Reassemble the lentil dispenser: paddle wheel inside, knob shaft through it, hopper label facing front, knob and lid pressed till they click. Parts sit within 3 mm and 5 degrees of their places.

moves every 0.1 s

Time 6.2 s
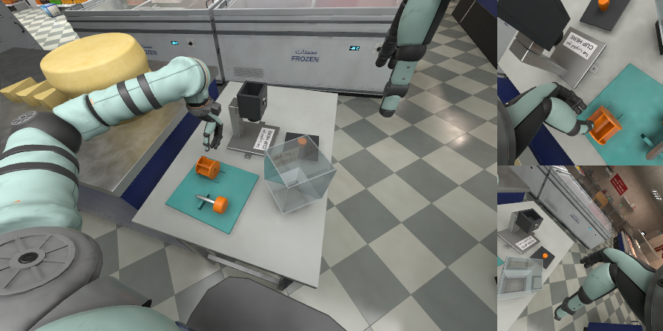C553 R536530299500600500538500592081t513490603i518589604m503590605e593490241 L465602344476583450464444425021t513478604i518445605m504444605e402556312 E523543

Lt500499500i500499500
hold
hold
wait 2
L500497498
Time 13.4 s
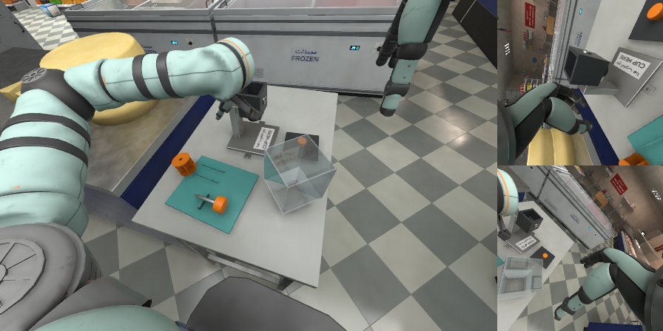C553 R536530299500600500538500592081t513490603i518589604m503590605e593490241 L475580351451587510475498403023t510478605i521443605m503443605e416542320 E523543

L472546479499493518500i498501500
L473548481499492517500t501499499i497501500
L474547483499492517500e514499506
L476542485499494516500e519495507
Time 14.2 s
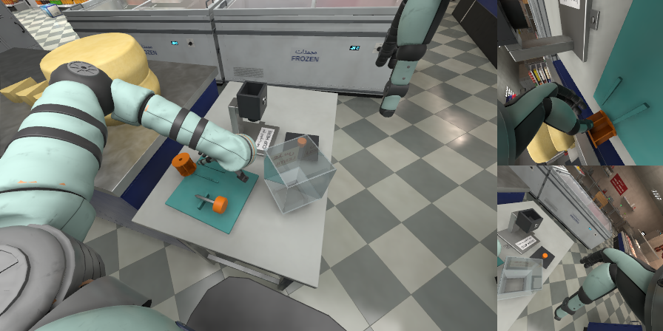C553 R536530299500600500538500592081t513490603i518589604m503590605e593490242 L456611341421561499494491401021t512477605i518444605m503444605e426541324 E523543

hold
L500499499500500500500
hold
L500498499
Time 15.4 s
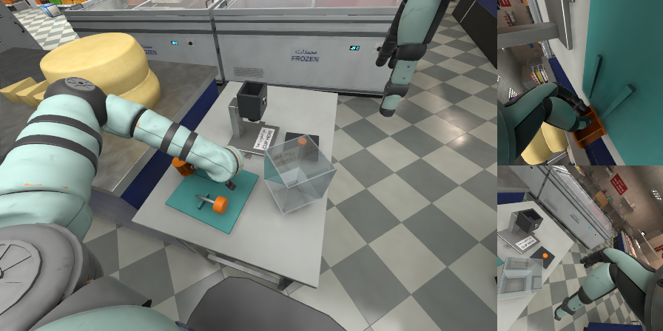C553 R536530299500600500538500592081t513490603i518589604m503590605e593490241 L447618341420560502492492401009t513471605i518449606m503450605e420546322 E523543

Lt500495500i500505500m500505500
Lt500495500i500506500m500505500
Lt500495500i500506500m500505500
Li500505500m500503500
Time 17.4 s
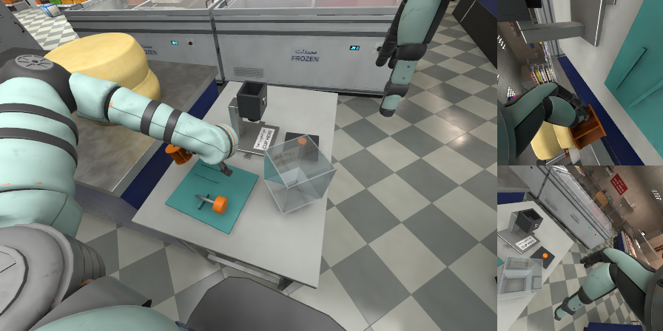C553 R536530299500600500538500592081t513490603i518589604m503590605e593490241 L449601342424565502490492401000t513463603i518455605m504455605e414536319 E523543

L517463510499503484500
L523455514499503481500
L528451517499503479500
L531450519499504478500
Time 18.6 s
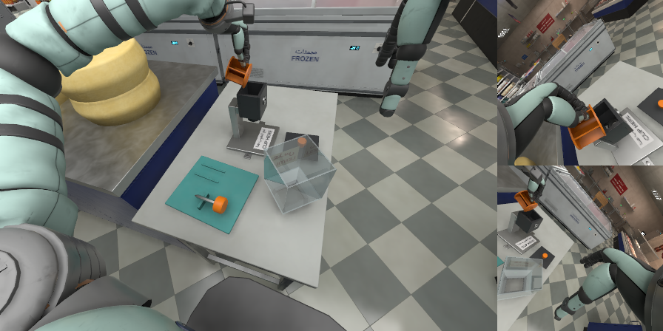C553 R536530299500600500538500592081t513490603i518589604m503590605e593490241 L495554369514599502472506404000t513463603i518455605m504455605e414528317 E523543

L523505513500502483500
L514510506500502489500t507460468m501519488
L506511501500501494500
L502507499
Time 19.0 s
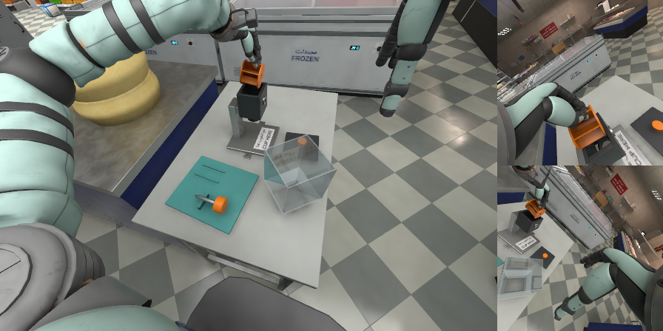C553 R536530299500600500538500592081t513490603i518589604m503590605e593490241 L501558372528596502471510405000t513463603i518455605m503455605e414533318 E523543

L501503499
hold
hold
hold
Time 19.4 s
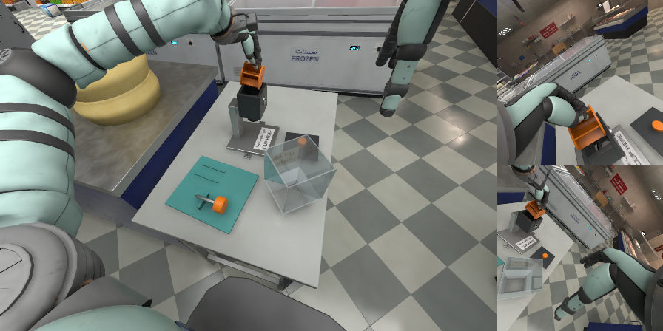C553 R536530299500600500538500592081t513490603i518589604m503590605e593490241 L501559372528596502471510405000t513463603i518455605m503455605e414534318 E523543

L499502498501501499500
L498505498502502498500
L500504498
L502503498
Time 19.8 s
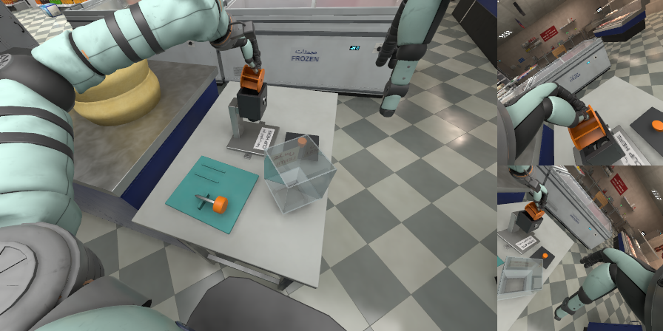C553 R536530299500600500538500592081t513490603i518589604m503590605e593490241 L501561372530595503469512406000t513463603i518455605m503455605e413535318 E523543

L501502498500500498500
L499502499499500495500
L497504500498500493500
L496507500497500493500
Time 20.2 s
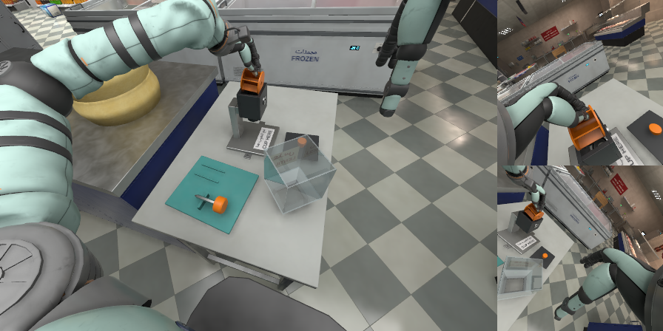C553 R536530299500600500538500592081t513490603i518589604m503590605e593490241 L500563372537593501470513405000t513463603i518455605m503455605e411537317 E523543

L496512500498500494500
L497516500499500495500
L499518499
L500518498
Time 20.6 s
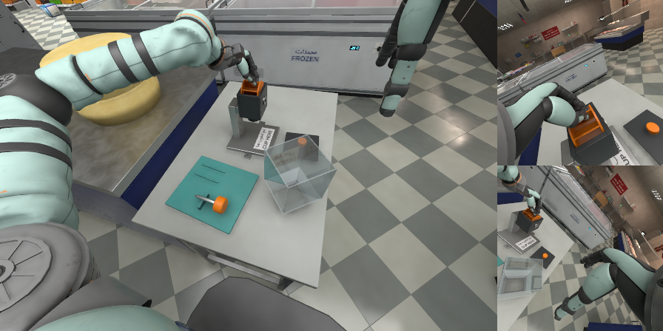C553 R536530299500600500538500592081t513490603i518589604m503590605e593490241 L499571372542591499471513405000t513463603i518455605m503455605e408541316 E523543

L500516498
L500512499
L501507499
L501504498
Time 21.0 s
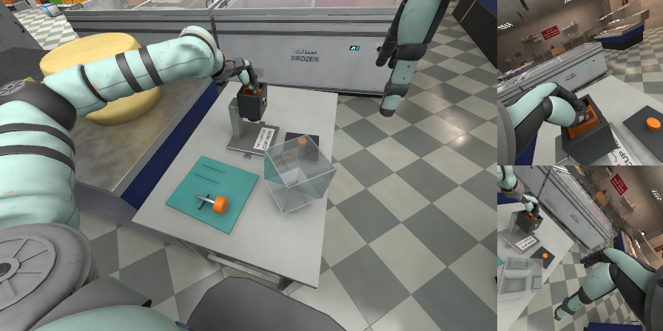C553 R536530299500600500538500592081t513490603i518589604m503590605e593490241 L499577372542591499471513405000t513463603i518455605m503455605e407544316 E523543

hold
hold
L500498498
L500495498
L501489499
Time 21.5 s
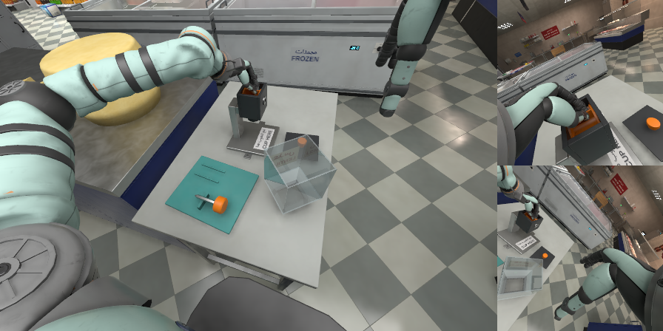C553 R536530299500600500538500592081t513490603i518589604m503590605e593490241 L499576372542591499471513405000t513463603i518455605m503455605e407544316 E523543

L501482499
L500478498
L500476498
L501476498500500501500
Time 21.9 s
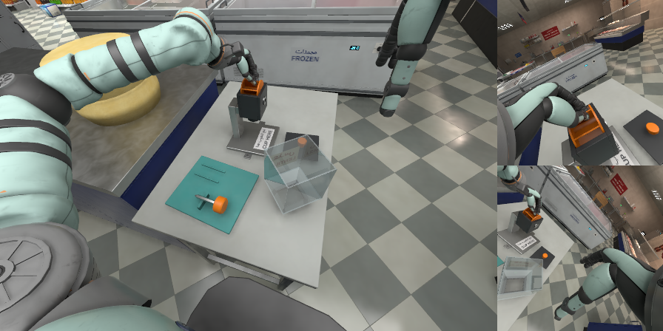C553 R536530299500600500538500592081t513490603i518589604m503590605e593490241 L499568372542591499471513405000t513463603i518455605m503455605e408540316 E523543

L501478499501500502500
L502482499502500505500t507460469m502519487
L503486498503500508500
L503491497505500510500
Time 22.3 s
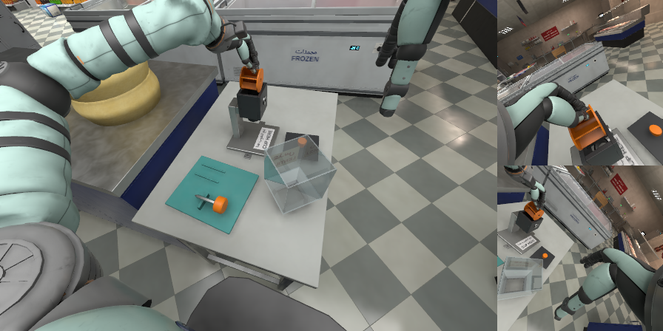C553 R536530299500600500538500592081t513490603i518589604m503590605e593490241 L499561372535594501470513406000t513463603i518455605m503455605e411536317 E523543

L503495497505501511500
L503497498504501509500
L502498498503500506500
hold
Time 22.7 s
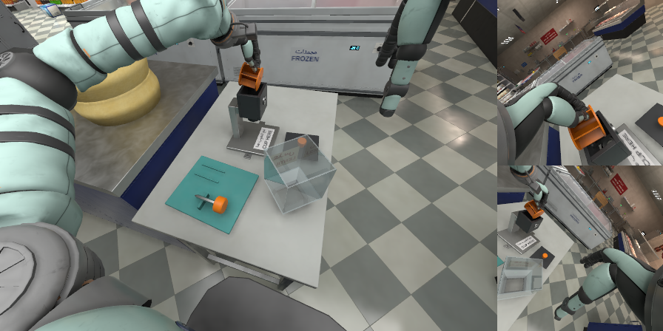C553 R536530299500600500538500592081t513490603i518589604m503590605e593490241 L500560372523597507467515407000t513463603i518455605m503455605e414534318 E523543

hold
L501499499499500497500
L502499498497500494500
L502501498
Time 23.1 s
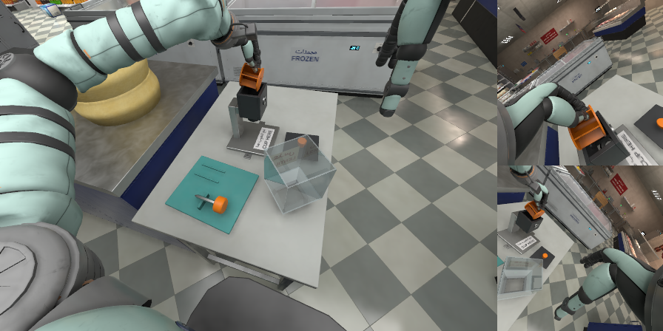C553 R536530299500600500538500592081t513490603i518589604m503590605e593490241 L500560372527596505468514406000t513463603i518455605m503455605e413535318 E523543

L502502498
L501502498499500497500
L499502499499500495500
L497504500498500494500
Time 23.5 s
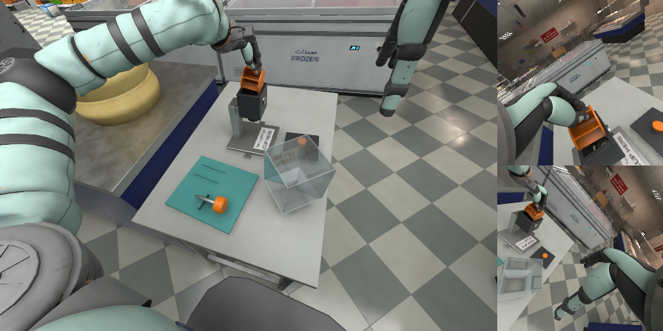C553 R536530299500600500538500592081t513490603i518589604m503590605e593490241 L500562372531595504469514406000t513463603i518455605m503455605e412537318 E523543

L496507500498500493500
L496512500498500494500
L497516500499500496500
L499518499499500497500
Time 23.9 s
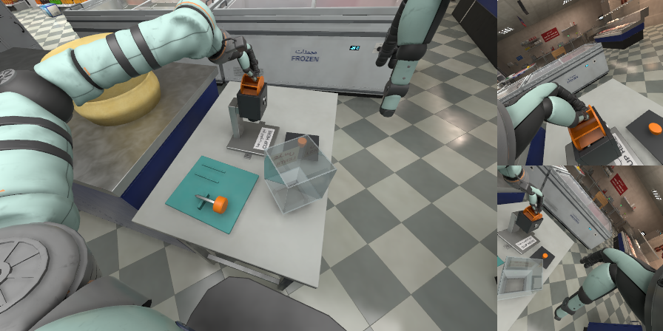C553 R536530299500600500538500592081t513490603i518589604m503590605e593490241 L499568373539592501470514406000t513463603i518455605m503455605e409540316 E523543

L500518498
L500515498
L500512498t506461470
L501507499
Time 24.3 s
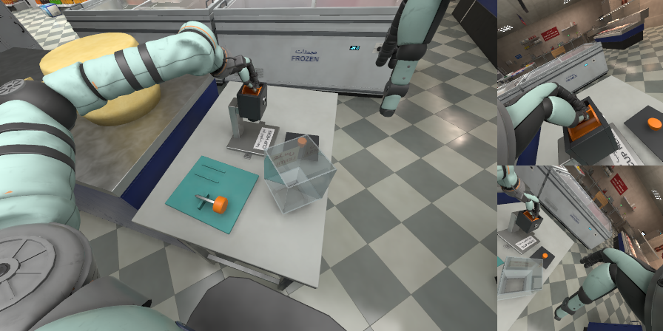C553 R536530299500600500538500592081t513490603i518589604m503590605e593490241 L499575372541591500470514406000t513463603i518455605m503455605e408544316 E523543

L501504499
hold
hold
hold
Lt504468480i498525485m501515491
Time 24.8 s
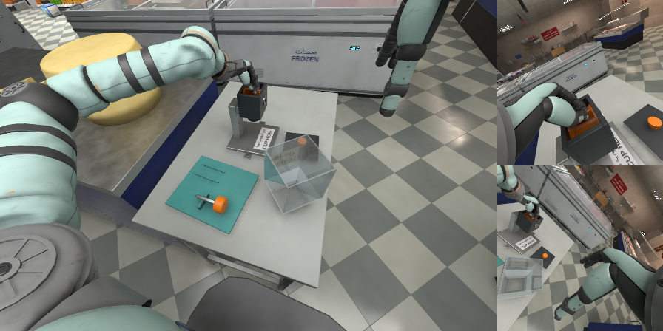C553 R536530299500600500538500592081t513490603i518589604m503590605e593490242 L499577373541591500470514406000t513463603i518455605m503455605e408544316 E523543

Lt501488495i499509496m500505497
Lt500501500i500499500m500499500
Lt500501500i500499500
Lt500501500i500498500m500498500
Lt500502500i500498500m500498500
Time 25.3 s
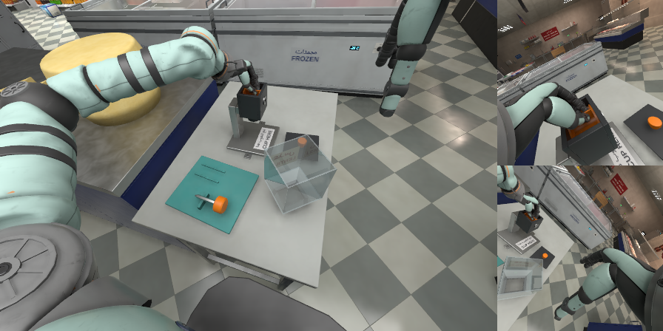C553 R536530299500600500538500592081t513490603i518589604m503590605e593490242 L499577373540591500470514406000t513466604i518453606m503453605e408544316 E523543

Lt500506500i500495500m500494500
Lt500508500i500495500
L500497498t500506500i500497500
hold
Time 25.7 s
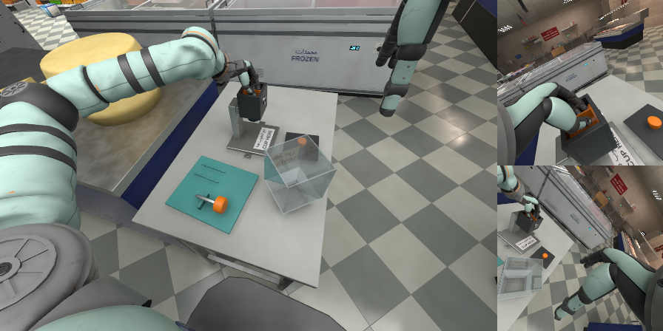C553 R536530299500600500538500592081t513490603i518589604m503590605e593490242 L499577372540591500470514406011t513472604i518448605m503450605e408544316 E523543

L500496500m500496501
L500494500
L499488500
L498483500m500497501
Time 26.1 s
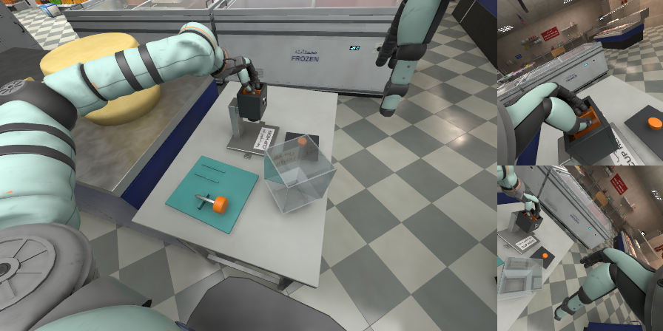C553 R536530299500600500538500592081t513490603i518589604m503590605e593490241 L499574373540591500470514406013t513473604i518448605m503447605e407543316 E523543

L498479499m500499501
L497477499m500501500
L497481499
L499487499m500502499
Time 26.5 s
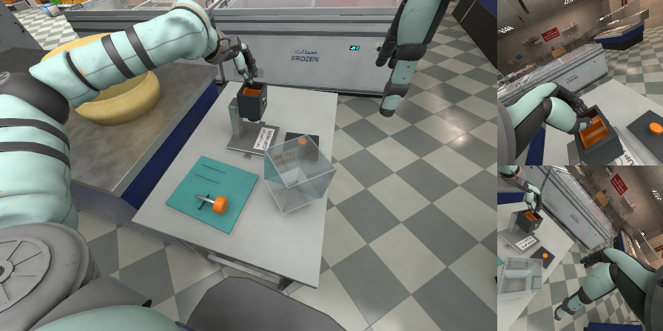C553 R536530299500600500538500592081t513490603i518589604m503590605e593490241 L497566373541591500470514406013t513473604i518448605m503447606e407540316 E523543

L500493499
hold
hold
hold
E494501
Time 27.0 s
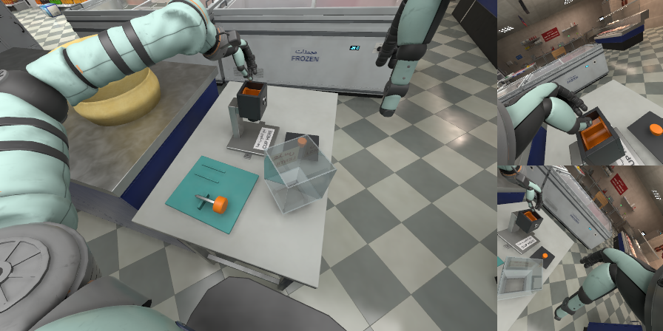C553 R536530299500600500538500592081t513490603i518589604m503590605e593490241 L497565373540591500470514406013t513473604i518448605m503448605e407539315 E523543

E477504
E450510
E420516
E392521
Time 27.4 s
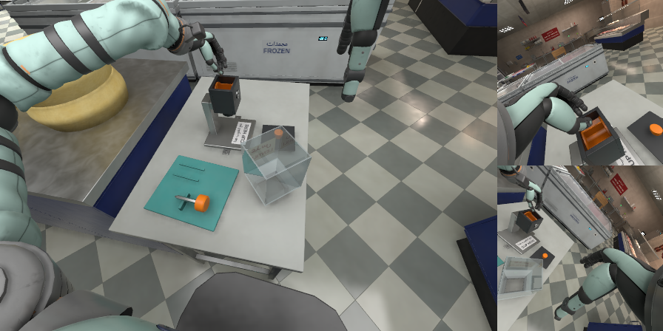C556 R523529304500600500522500598081t513490603i518589604m503590605e589489258 L472564371540591507487514402013t513473604i518448605m503448605e394538299 E512545

E368525
E350529
E339531
L501498499 E336532
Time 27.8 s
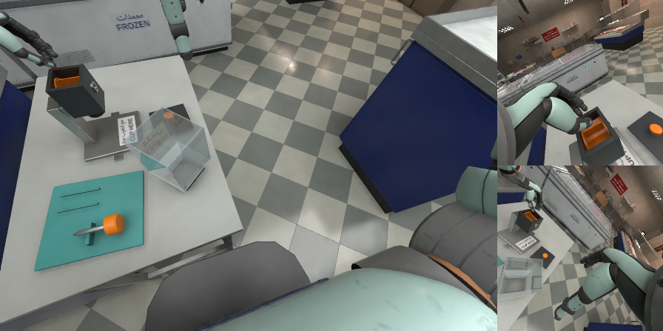C562 R475527306500600500462500592081t513490603i518589604m503590605e556487306 L396562332528591529545514412013t513473604i518448605m503448605e372537228 E477552

E341531
E354528
E374524
E399519
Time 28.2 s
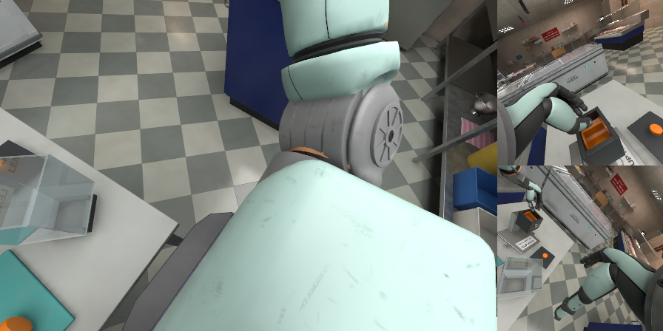C563 R434527278500600500413500550081t513490603i518589604m503590605e498487327 L355561249505591540590514458013t513473604i518448605m503448605e400536153 E439559

E430514
E461508
hold
hold
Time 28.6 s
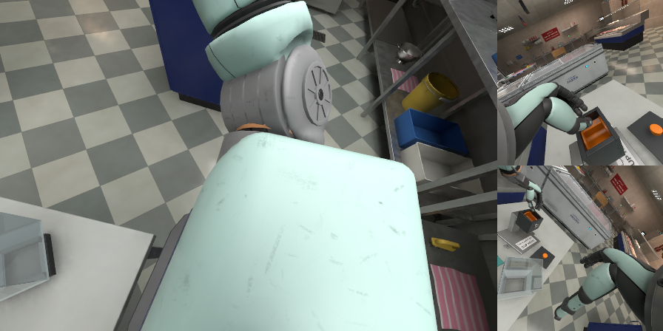C563 R425527262500600500404500528081t513490603i518589604m503590605e475487325 L355561215495591540597514481013t513473604i518448605m503448605e423536132 E425562

hold
hold
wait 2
B500498502
B498491510
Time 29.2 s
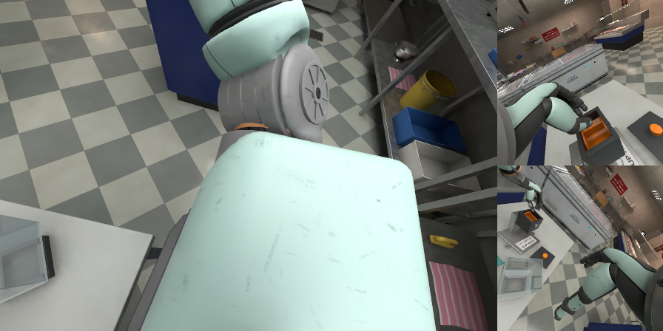C563 R425527261500600500404500527081t513490603i518589604m503590605e475487325 L355562214495591540597514482013t513473604i518448605m503448605e423536132 E425562

B496479523
B494467537
B492456550
B490447559
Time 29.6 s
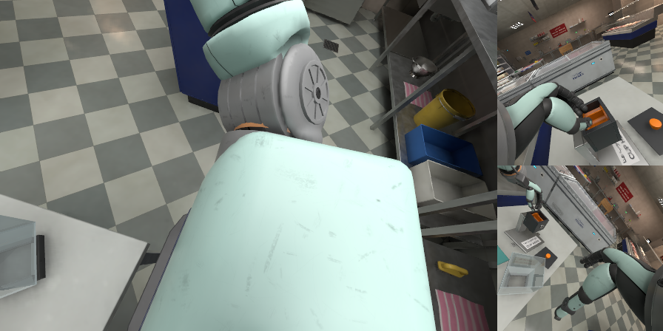C563 R425527262500600500404500527081t513490603i518589604m503590605e476487327 L356562215495591540597513482013t513473604i518448605m503448605e424536133 E425562

B490441565
B490440567
B491441566
B491445561
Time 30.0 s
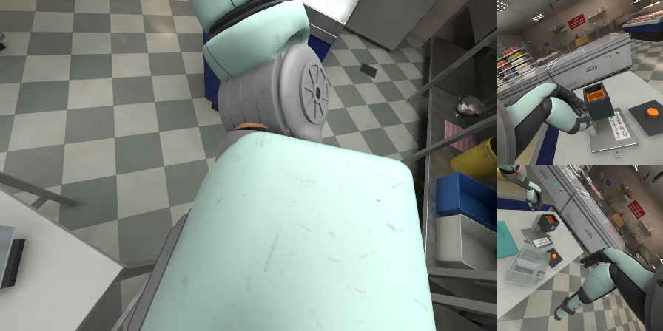C563 R424527261500600500404500527081t513490603i518589604m503590605e474487325 L355561214495591540597514482013t513473604i518448605m503448605e422536132 E425562

B492452553
B493462543
B495473530
B497486515
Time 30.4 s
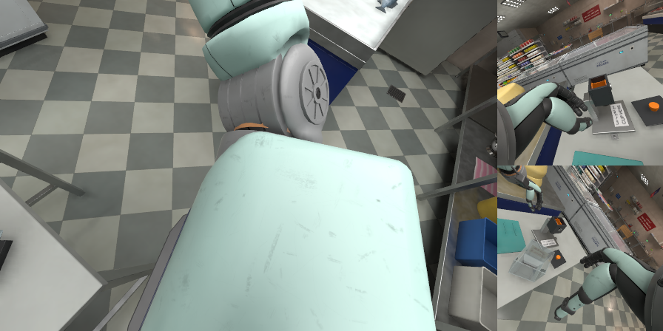C563 R424527261500600500404500527081t513490603i518589604m503590605e474487323 L355561214495592540597514482013t513473604i518448605m503448605e422536130 E425562

B500495506
B502495506
B504489513
B505482520
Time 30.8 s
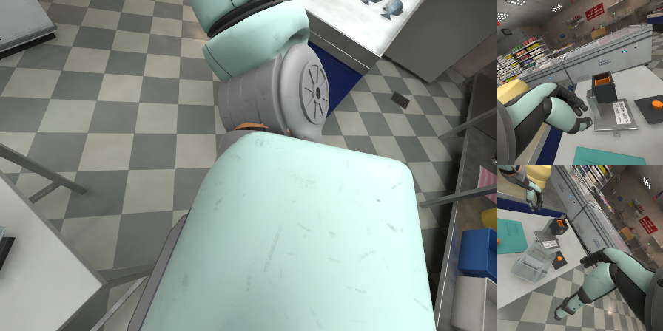C563 R424527261501600501404500527081t513490603i518589604m503590605e475487327 L355562214495591541597513482013t513473604i518448605m503448605e424536133 E425562

B507475527
B509469533
B511465540
B512460546
